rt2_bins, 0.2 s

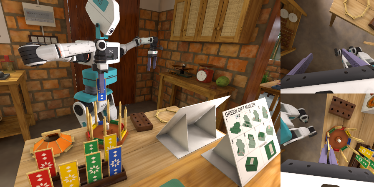R 298 -290 251, 0 0 -100, 83 -56 0, 4. L 350 375 300, 0 0 -100, 0 -100 0, 128. Base. Camera 837 -899 538, -40 85 -35, 90 44 6

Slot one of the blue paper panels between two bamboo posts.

0 128 128 97 128 128 128 255 128 128 128 128 128 128 0 128 128 128
